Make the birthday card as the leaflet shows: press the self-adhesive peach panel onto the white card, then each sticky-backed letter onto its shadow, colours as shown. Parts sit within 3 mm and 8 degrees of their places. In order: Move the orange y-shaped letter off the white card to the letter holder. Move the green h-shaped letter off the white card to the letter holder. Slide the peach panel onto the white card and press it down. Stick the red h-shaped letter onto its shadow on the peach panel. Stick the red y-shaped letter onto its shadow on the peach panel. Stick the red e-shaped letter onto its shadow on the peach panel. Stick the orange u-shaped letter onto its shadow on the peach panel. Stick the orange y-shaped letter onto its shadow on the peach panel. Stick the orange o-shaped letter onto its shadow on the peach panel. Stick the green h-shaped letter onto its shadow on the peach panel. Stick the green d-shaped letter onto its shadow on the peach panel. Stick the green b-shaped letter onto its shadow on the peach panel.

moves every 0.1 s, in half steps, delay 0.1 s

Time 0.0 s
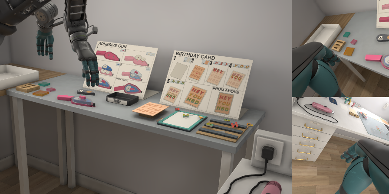C517 R451578563502600504548502412096t515488623i521606624m504606625r487607622e446485507 L392574641502600499545498411096t515512623i521394624m504394625r487393622e317500635

hold
Rm500498500
Ri498500500m500481499r500489501
Ri496500500m500456485r500458494
Ri495500500m502446462r502437467
Rm502461457r503452448
Ri498500500m502485471r502481459
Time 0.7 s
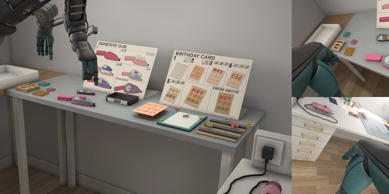C517 R451578563502600504548502412075t515488623i516605624m505551597r489548600e446485507 L392574641502600499545498411096t515512623i521394624m504394625r487393622e317500635

Rm501496488r501497481
Rm500499494r500499493
Rm500500496r500500495
Lm500502500
Li498500500m500519499r500511501
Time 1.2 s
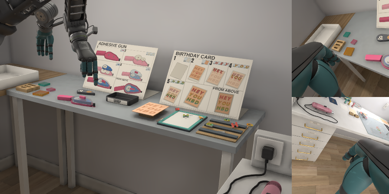C517 R451578563502600503548502412072t515488623i515606624m506544575r490540567e446485507 L392574641502600499545498411096t515512623i521394624m504394625r487393622e317500635

Li496500500m500544485r500542494
Li495500500m502554462r502563467
Lm502539457r503548448
Li498500500m502515471r502520458
Lm501504488r501502479
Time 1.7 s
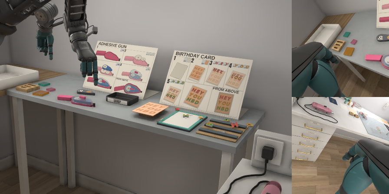C517 R451578563502600503548502412072t515488623i515606624m506544575r490540566e446485507 L392574641502600499545498411071t515512623i516396624m506455584r490460579e317500635

Lm500501494r500500492
Lm500500496
B502500498
B509500494
B518500488
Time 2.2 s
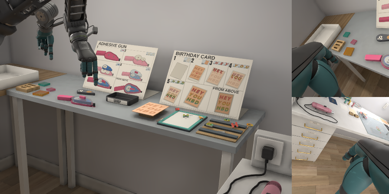C517 R451578563502600503548502412072t515488623i515606624m506544575r490540566e446485507 L393575641502600499545498411072t515512623i515394624m506456575r490460566e318500635

B527500482
B535501476
B543502471
B550502467
B555504462
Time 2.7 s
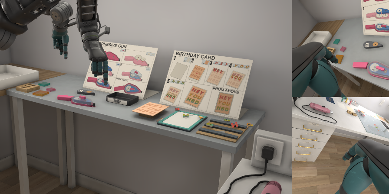C517 R462579567502600503540502409072t515488623i515606624m506544575r490540566e451485511 L410575650502600499537498407072t515512623i515394624m506456575r490460566e333500649

B560507459
B564508456
B566510454
B566514452
B566516452
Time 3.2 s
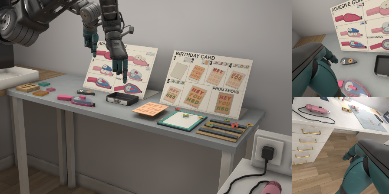C517 R481578575503600503525502403072t515488623i515606624m506544575r490540566e461486521 L443574665502600499522498402072t515512623i515394624m506456575r490460566e365500675

B564517452
B562519453
B558521455
B553521458
B547520461
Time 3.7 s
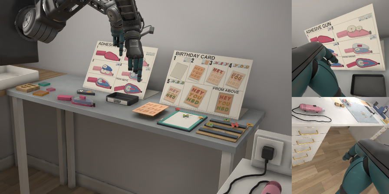C517 R496578582503600503508503400072t515488623i515606624m506544575r490540566e468486532 L474574677501600499504498400072t515512623i515394624m506456575r490460566e401500701

B541520465
B535518470
B529515475
B522512480
B515509485
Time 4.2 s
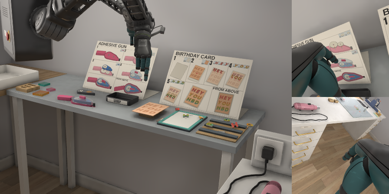C517 R503578586503600502496502400072t515488623i515606624m506544575r490540566e470486540 L493574683501600498493498400072t515512623i515394624m506456575r490460566e424500716

B508506492
hold
hold
hold
hold
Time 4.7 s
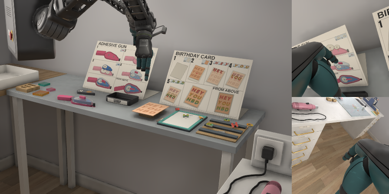C517 R504578586503600502494502400072t515488623i515606624m506544575r490540566e470485542 L495574683501600498490498400072t515512623i515394624m506456575r490460566e429500719

hold
hold
L501504496497504501500
L502514490495510502500
L500524483492516503500e505524515
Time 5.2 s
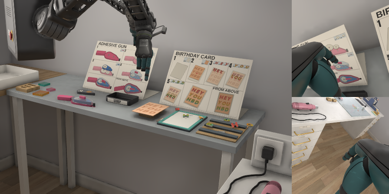C517 R504578587503600502494502400072t515488623i515606624m506544575r490540566e470485542 L495575683500600497488497401072t515512623i515394624m506456575r490460566e429500719

L501534475488522504500e506536522
L500542466481530503500e504540527
L500548457479538505500e505552530
L499550452475544503500e503562536
L498550445472548500500e499570540
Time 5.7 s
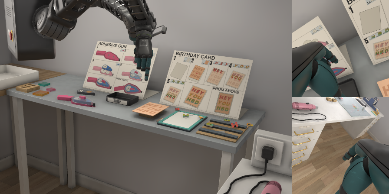C517 R504578587503600502494502400072t515488623i515606624m506544575r490540566e470485542 L495586673494598483463482409072t515512623i515394624m506456575r490460566e431509724

L495546442472550495500e494578543
L494540438469554490500e490588541
L494534440469556486500e483592543
L492526443471554480500e476596540
L492516450472552474500e468598539
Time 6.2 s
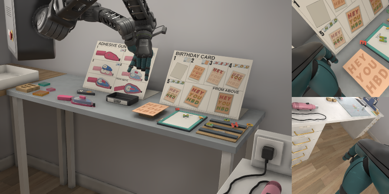C517 R504578587503600502494502400072t515488623i515606624m506544575r490540566e470485542 L494596657487592462423467445072t515512623i515394624m506456575r490460566e429531735

L493508458474550468500e460598536
L495500470478546463500e453596533
L495494481481540460500e446594528
L493492491486536458500e440588526
L493490502490530455500e436582522
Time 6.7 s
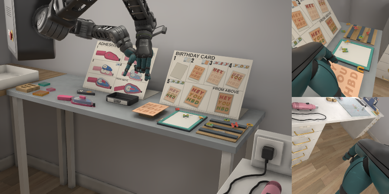C517 R504578587503600502494502400072t515488623i515606624m506544575r490540566e470485542 L492596647496586449401489489072t515512623i515394624m506456575r490460566e418556744

L494488510495524453500e435574518
L493488519500520455500e435566513
L491488522503516458500e438556510
L491488524505512461500e441548509
L491492522505508465500e447540505
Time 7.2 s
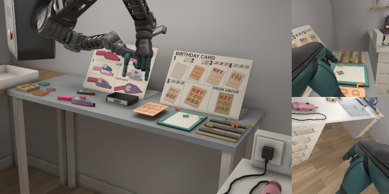C517 R504578587503600502494502400072t515488623i515606624m506544575r490540566e470485542 L491592651520582447405529509072t515512623i515394624m506456575r490460566e401575748

L490494520507506471500e454532503
L491494518507504477500e463524503
L494494515505502483500e471516502
L496496511504502489500e480510501
L498498506503502493500
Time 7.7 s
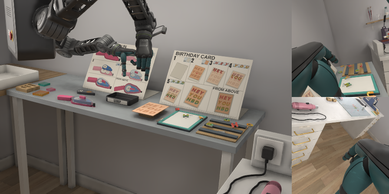C517 R504578587503600502494502400072t515488623i515606624m506544575r490540566e470486542 L490590656537578450414550515072t515512623i515394624m506456575r490460566e390582749

hold
hold
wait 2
R504502500502498501500
R511502500506494500500
R517504500509490499500
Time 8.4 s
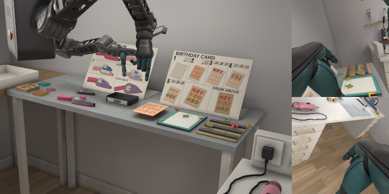C517 R504579587503600503495503400072t515488623i515606624m506544575r490540566e470486541 L490590657538578450416551516072t515512623i515394624m506456575r490460566e388583749

R523506501513488499500
R530506501515484500500e495530464
R537508499516480498500e493538457
R541510499519478497500e490542453
R546510499519474495500e488546453
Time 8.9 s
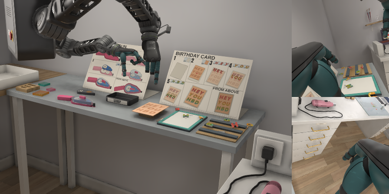C517 R512580587502599517510516402072t515488623i515606624m506544575r490540566e468492533 L490590657538578450416551516072t515512623i515394624m506456575r490460566e388583749

R548512497520470493500e485552449
R550514498521466489500e484564449
R552514499520464486500e481568450
R554514500517462485500e483578455
R554516500515460482500e482588459
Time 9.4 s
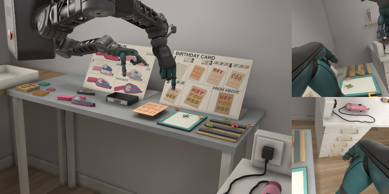C517 R526584587502593536540532414072t515488623i515606624m506544575r490540566e465507521 L490590657538578450416551516072t515512623i515394624m506456575r490460566e388583749

R553520501512458479500e480594462
R551522503509458476500e481600471
R549524506506456474500e484606481
R549526513502456473500e485610490
R545528517499458470500e485612500
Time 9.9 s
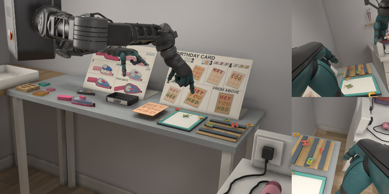C517 R540589588503589545575527440072t515488623i515606624m506544575r490540566e460532512 L490590657538578450416551516072t515512623i515394624m506456575r490460566e388583749

R543530523497460469500e486610509
R538530528493460467500e485606518
R534528533490462466500e485604526
R530528539488464465500e486600535
R527526545485466466500e490596543
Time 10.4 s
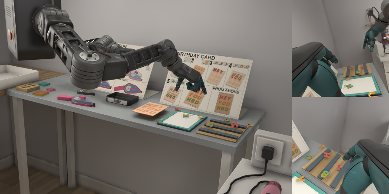C517 R551597595513590542596499472072t515488623i515606624m506544575r490540566e456560515 L490590657538578450416551516072t515512623i515394624m506456575r490460566e388583749

R525522551483468466500e492588548
R522518554483472466500e492580553
R517516556483474467500e492572555
R513510559484476470500e493564557
R510506557483480472500e495556556
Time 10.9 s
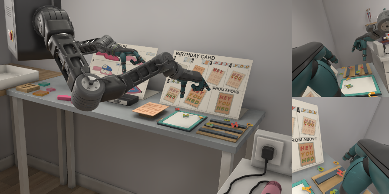C517 R557603608529590533595468502072t515488623i515606624m506544575r490540566e454583528 L490590657538578450416551516072t515512623i515394624m506456575r490460566e388583749

R509502553482484474500e496548554
R506500550485484477500e496540550
R505496547486486480500e495532545
R504496540488490482500e497526540
R502496533491492486500e497520531
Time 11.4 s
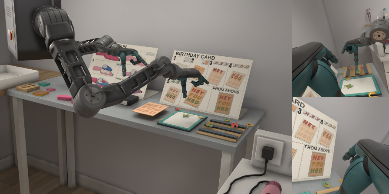C517 R560602622544586526584451522072t515488623i515606624m506544575r490540566e453595542 L490590657538578450416551516072t515512623i515394624m506456575r490460566e388583749

R501498526494494489500e497516525
R502496518497496492500e498510516
R501498509
hold
R500500500500500500500
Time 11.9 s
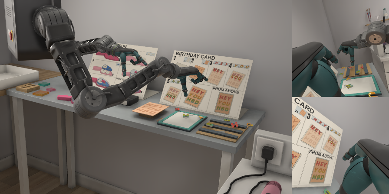C517 R560602627549584524580446527072t515488623i515606624m506544575r490540566e453598548 L490590657538578450416551516072t515512623i515394624m506456575r490460566e388583749

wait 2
R500502500 L500504500
R500514500e498514499 L500514500e500514500
R500532500e498532499 L500530500e502530501
R498546499e498544499 L500544500e500542500
R498552499e496546500 L500552500e499546497
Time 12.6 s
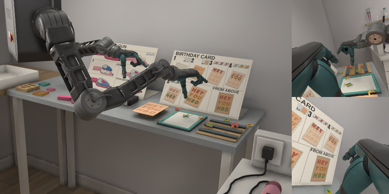C517 R560605627549584524580446527072t515488623i515606624m506544575r490540566e453601548 L490593657538578450416551516072t515512623i515394624m506456575r490460566e388586749

R500550500e497544501 L500550500e497546497
R500544500e500542500 L500544500e498544499
R502540501e500542500 L500540500e502542501
R502532501e503540499 L500534500e504538501
R500518500e505528498 L500518500e506526502
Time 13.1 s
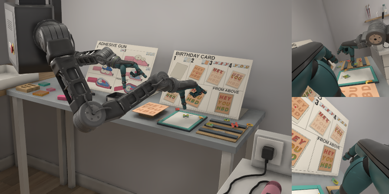C517 R560618627549584524580446527072t515488623i515606624m506544575r490540566e452613548 L490606657538578450416551516072t515512623i515394624m506456575r490460566e388598749

hold
hold
hold
hold
hold
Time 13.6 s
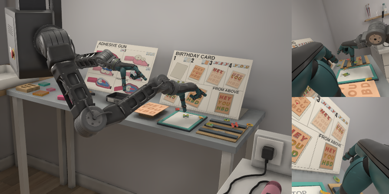C517 R560620627549584524580446527072t515488623i515606624m506544575r490540566e453617548 L490608657538578450416551516072t515512623i515394624m506456575r490460566e389602749

R498500495
R494500487 B503501502
R492500477500502500500 B506504504
R492500471 B509506506
R485502468500502500500 B511506507
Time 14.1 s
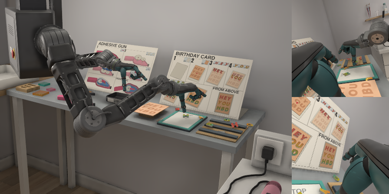C517 R560620625549584524580446527072t515488623i515606624m506544575r490540566e453616547 L490608658538578450416551516072t515512623i515394624m506456575r490460566e389602750

R486498460 B512507507
R486500458500502500500 B511507507
R486502464500504500500 B511507507
R488500470 B509506506
R492500477 B507504505
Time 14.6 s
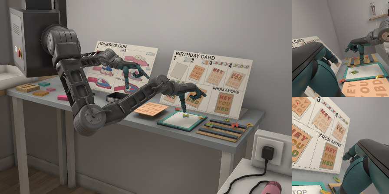C517 R560620626549584524579446528072t515488623i515606624m506544575r490540566e452615547 L493608667539578452415551514072t515512623i515394624m506456575r490460566e389602756

R495500485 B504502503
hold
hold
R498502499
hold
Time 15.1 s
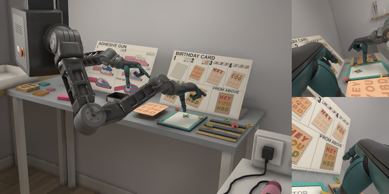C517 R560620627549584524579446528072t515488623i515606624m506544575r490540566e453614547 L494608670540578452415551513072t515512623i515394624m506456575r490460566e389602758

hold
hold
R502500501498506506500t500509502i500491502
R504500501496512511500t500512502i500489502
R505502504493520517500t500513501i500487500
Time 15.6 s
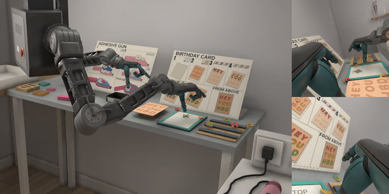C517 R560621627547585522581448526063t515493624i515599625m506544575r490540566e453614548 L494608670540578452415551513072t515512623i515394624m506456575r490460566e389602758

R507506505494528521500t500509497i500489494
R509508505493534523500t500509492i500489488
R509510505495534524500t500511485i501489484
R509510504496534522500t500510485i501490488
R507510503496534520500t501509491i500497496
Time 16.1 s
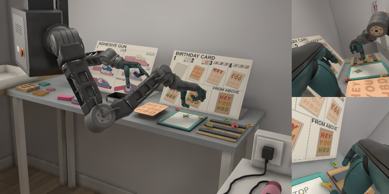C517 R561623627533594507594467504033t516513613i516578610m506544575r490540566e460618562 L494608670540578452415551513072t515512623i515394624m506456575r490460566e389602758

R507512503499536519500t500505498i500497498m500500499r500500499e532500555
R509512504502536518500t500501498i500497499r500501500
R509512504500534515500t500501498r500500501
R509514504501534513500i500499500r500500501
R507514503502534511500t500504499i500496499r500500499
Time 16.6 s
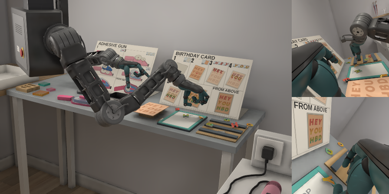C517 R563627628517599499595483473025t516519606i517573607m506544574r490540566e467619577 L494608670540578452415551513072t515512623i515394624m506456575r490460566e389602758

R507514505503534510500t501510498i502490497m500500497r500500497
R507514505503534508500t500501500i500499500m500500501r500500499
R509514505502534505500i499505502r500500501
R509514504503534503500m500500502
R507516503501534503500t500498501
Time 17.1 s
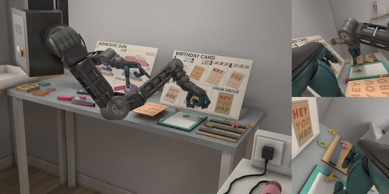C517 R564631629509600497582491444021t516522606i517572608m506544574r490540565e472618590 L494608670540578452415551513072t515512623i515394624m506456575r490460566e389602758

R507516503501534503500
R507516503501534503500
R507516503502534501500
R507516505500532500500
R506514502500524500500
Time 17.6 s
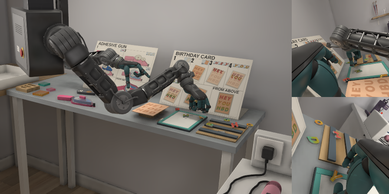C517 R566635630506600497561494421022t516521607i516573608m506544574r490540566e475615601 L494608670540578452415551513072t515512623i515394624m506456575r490460566e389602758

R504512501500516500500
hold
R500502500500502500500
hold
hold
R508510495505502508500
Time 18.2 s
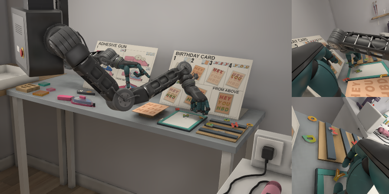C517 R566637630505600496552494415022t516521607i516573608m506544574r490540566e476613605 L494608670540578452415551513072t515512623i515394624m506456575r490460566e389602758

R513520488509502516500
R511520489508502514500
R504518495
R500514500
R498510499
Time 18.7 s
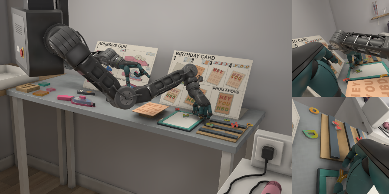C517 R568641629496600501551503414023t516521607i516573608m506544574r490540566e478610606 L494608670540578452415551513072t515512623i515394624m506456575r490460566e389602758

R500504500
hold
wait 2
Rt501505500i501495500
hold
Ri501495500
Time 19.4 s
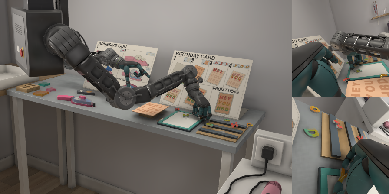C517 R568642629497600501551502414019t517523607i517570608m506544574r490540566e478611606 L494608670540578452415551513072t515512623i515394624m506456575r490460566e389602758

Rt500502500i500495500
Rt500498500i500499500
Rt500500499i500498498m500500499r500500499
Rt500503498i501496497m500500497r500500497
Rt500505498i501495497
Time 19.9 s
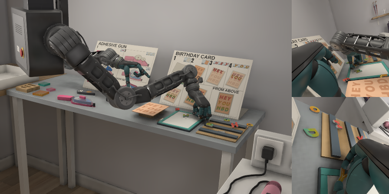C517 R568642629497600501551502414016t517524606i517567608m506544574r490540565e478611606 L494608670540578452415551513072t515512623i515394624m506456575r490460566e389602758

Rt500502499i500497499m500500497r500500497
Rt500501500i500497500m500500497r500500497
Rm500500497
Rm500500497r500501498
hold
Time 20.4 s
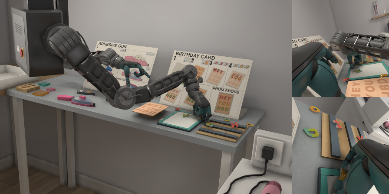C517 R568642629497600501551502414015t517526606i517567608m506544569r490541561e478611606 L494608670540578452415551513072t515512623i515394624m506456575r490460566e389602758

hold
R500498500
R500492500
R501484498500494500500
R505480498500484500500
R510480495500470500500e502506468
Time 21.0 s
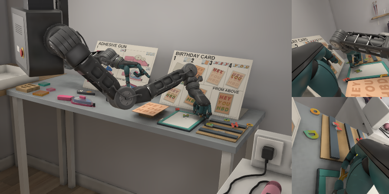C517 R568640629497600501554502416014t517526606i517567608m506544567r490542560e478611606 L494608670540578452415551513072t515512623i515394624m506456575r490460566e389602758

R515484495500454500500i501496499m500500499e499510454
R516490491500444500500r500500499
R518496492501438498500
R519500490501436498500t500502499i500496498m500501499r500501498
R519500490503436499500t500503499i500495498m500501498
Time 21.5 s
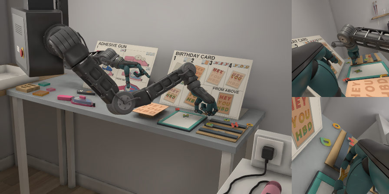C517 R573637627497600500586502450014t517526606i518566608m506544566r490542559e477613595 L494608670540578452415551513072t515512623i515394624m506456575r490460566e389602758

R521500491502438501500t500504499i501494498m500501498r500501498
R520500493502438501500t500504498i501494498m500500498
R520502493503436499500
R520504493503436499500m500500499
R519504490502438501500r500500499
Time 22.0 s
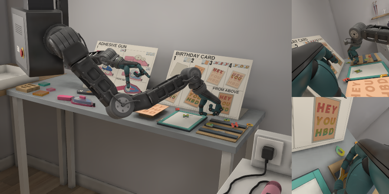C517 R578637625498600500600502507014t517526607i517566607m506545564r490543556e477613582 L494608670540578452415551513072t515512623i515394624m506456575r490460566e389602758

R518504492502440501500
R517506494503450499500
R513506494503464499500
R506506496500478500500
R503504499500490500500
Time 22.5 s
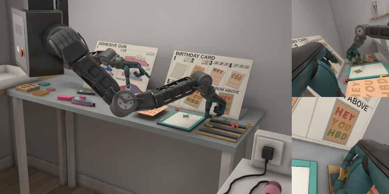C517 R582638624498600501586501550014t517526607i517566608m506545563r490543556e481608576 L494608670540578452415551513072t515512623i515394624m506456575r490460566e389602758

hold
hold
hold
R498504499505502504500
R498510499509502505500
R500512500507502505500
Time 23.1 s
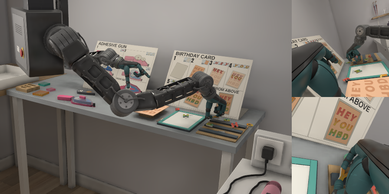C517 R582639624498600502585501552014t517526607i517566608m506545563r490543556e482607576 L494608670540578452415551513072t515512623i515394624m506456575r490460566e389602758

R500510500
hold
R500504500
hold
hold
